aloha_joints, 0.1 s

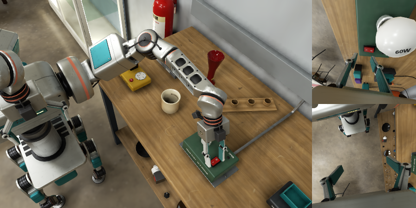R joints 157 -6 -78 65 -106 146 -153, 411 82 344, 0 0 -100, 0 100 0, 144. L joints -17 130 27 71 -71 73 149, 733 559 127, 40 -8 -91, 18 98 0, 48. Torso joints 146. Camera 923 156 994, -49 34 -80, 56 83 0
[-0.291, 2.266, 0.468, 1.232, -1.238, 1.270, 2.607, 0.33, 2.745, -0.107, -1.356, 1.134, -1.845, 2.545, -2.678, 1.00, 0.146]

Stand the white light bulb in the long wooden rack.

[-0.220, 2.315, 0.451, 1.142, -1.222, 1.417, 2.506, 0.50, 2.743, -0.108, -1.357, 1.134, -1.845, 2.544, -2.678, 1.00, 0.146]
